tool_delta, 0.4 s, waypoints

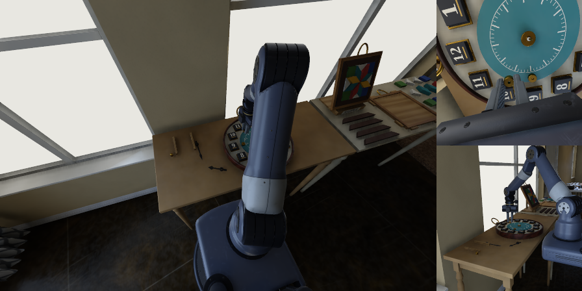R 143 642 565, -1 100 0, 39 0 -92, 19. Base. Camera 734, 0 81 58, 100 0 0

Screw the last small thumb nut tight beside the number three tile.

R599544504500501455482 B500500500
